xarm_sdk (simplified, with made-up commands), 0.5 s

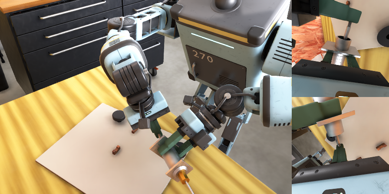R 541 65 92, -25 23 -94, 82 -47 -33, 0. L 590 139 104, 74 -34 -58, -46 37 -80, 38. Base. Camera 947 381 648, -58 -51 -63, -66 75 -1
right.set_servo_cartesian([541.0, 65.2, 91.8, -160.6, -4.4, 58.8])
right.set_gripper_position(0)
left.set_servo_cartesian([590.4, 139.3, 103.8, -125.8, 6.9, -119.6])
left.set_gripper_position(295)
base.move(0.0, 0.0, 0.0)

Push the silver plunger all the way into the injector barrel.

right.set_servo_cartesian([528.5, 52.4, 92.8, -160.5, -6.7, 58.4])
right.set_gripper_position(4)
left.set_servo_cartesian([578.8, 121.6, 102.3, -126.0, 5.6, -122.1])
left.set_gripper_position(219)
base.move(0.0, -0.1, 0.0)
